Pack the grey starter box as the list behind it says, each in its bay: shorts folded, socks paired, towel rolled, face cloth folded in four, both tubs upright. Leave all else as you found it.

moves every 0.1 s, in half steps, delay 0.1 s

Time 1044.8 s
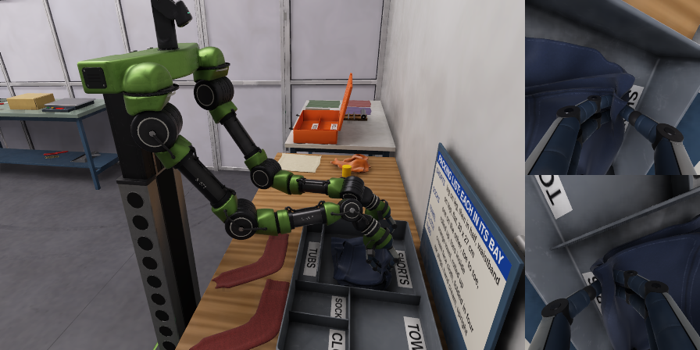C525 R592694471523597494414524545004t500484644i512505645m488506645e477644478 L605694513524597494597476497003t500516643i512494646m488496646e498642557

R512522496503500506500 L514522498499498506500
R515528496505500507500 L516528498499498508500
R517532495505500507500 L518530497500500510500
R517532495505500507500 L518530497502500510500
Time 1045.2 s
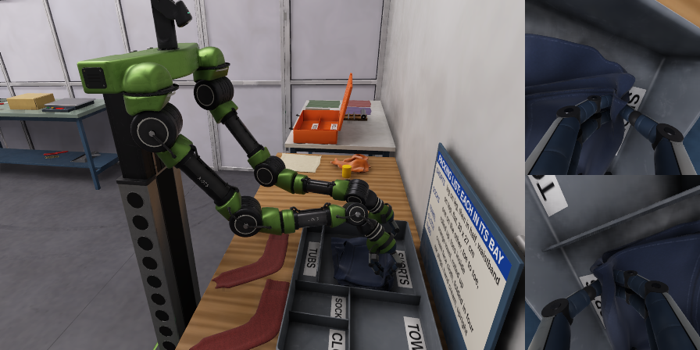C525 R595699470519598496413519545004t500484644i512505645m488506645e482640477 L608699512519598494598481498003t500516643i512494646m488496646e503638555

R515528496503500508500 L516528498501500508500
R512520496503500506500 L512522496501500506500
R506512497 L506512499
hold
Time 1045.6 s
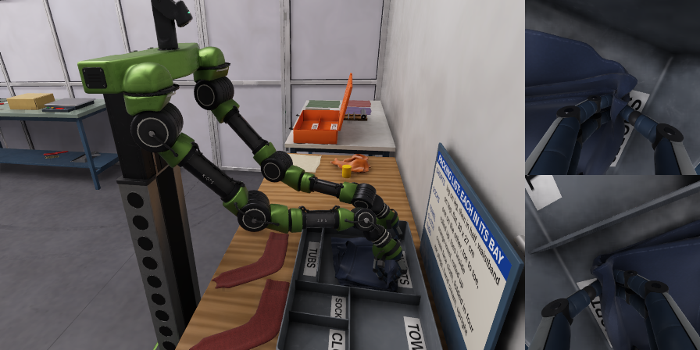C525 R598703470515599498412514545004t500484644i512505645m488506645e488636476 L611703511514599495599486498003t500516643i512494646m488496646e509633553

L498500500498500500500
L498498500
hold
hold
